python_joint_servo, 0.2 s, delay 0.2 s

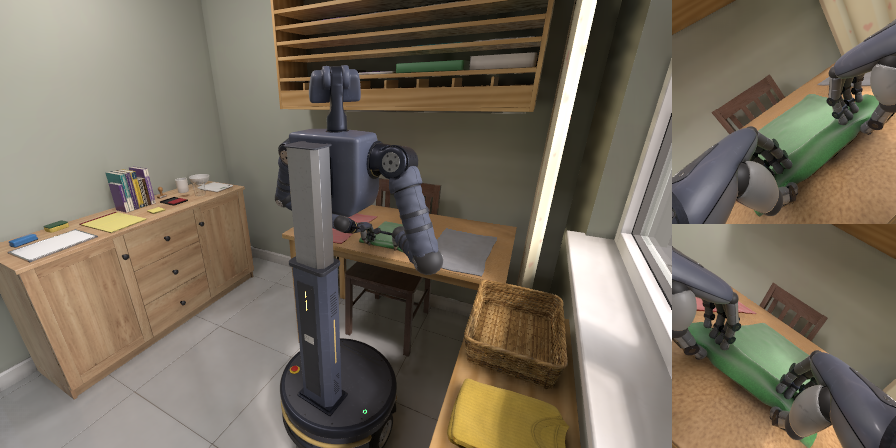R joints -12 27 -38 111 -20 -30 47, 401 -70 64, 32 25 -91, 88 27 39, 18, tips 15 29 124, 21 62 125, 4 62 126, -13 62 121, -28 65 109. L joints 21 38 -87 112 -39 -66 100, 387 62 63, 37 -17 -92, -92 8 -38, 19, tips 15 -29 124, 21 -63 125, 4 -64 125, -12 -63 122, -28 -63 110. Torso joints 763. Base. Camera -924 -710 788, 74 55 -39, 59 -81 -3
right.servo_j([-0.205, 0.480, -0.665, 1.942, -0.343, -0.522, 0.829])
right.gripper.move(0.018)
right.move_thumb(0.015, 0.029, 0.124)
right.move_index(0.021, 0.062, 0.125)
right.move_middle(0.004, 0.062, 0.126)
right.move_ring(-0.013, 0.062, 0.121)
right.move_little(-0.028, 0.065, 0.109)
left.servo_j([0.369, 0.655, -1.514, 1.955, -0.679, -1.147, 1.744])
left.gripper.move(0.019)
left.move_thumb(0.015, -0.029, 0.124)
left.move_index(0.021, -0.063, 0.125)
left.move_middle(0.004, -0.064, 0.125)
left.move_ring(-0.012, -0.063, 0.122)
left.move_little(-0.028, -0.063, 0.110)
torso.move(0.763)
base.move(0.000, 0.000, 0.000)

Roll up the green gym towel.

right.servo_j([0.011, 0.549, -0.776, 1.979, 0.034, -0.841, 0.757])
right.gripper.move(0.004)
right.move_thumb(0.015, 0.035, 0.124)
right.move_index(0.021, 0.054, 0.125)
right.move_middle(0.004, 0.053, 0.126)
right.move_ring(-0.013, 0.054, 0.122)
right.move_little(-0.027, 0.057, 0.109)
left.servo_j([0.486, 0.685, -1.471, 2.014, -0.247, -1.119, 1.620])
left.gripper.move(0.008)
left.move_thumb(0.015, -0.034, 0.124)
left.move_index(0.021, -0.055, 0.125)
left.move_middle(0.004, -0.057, 0.125)
left.move_ring(-0.012, -0.055, 0.122)
left.move_little(-0.028, -0.054, 0.109)
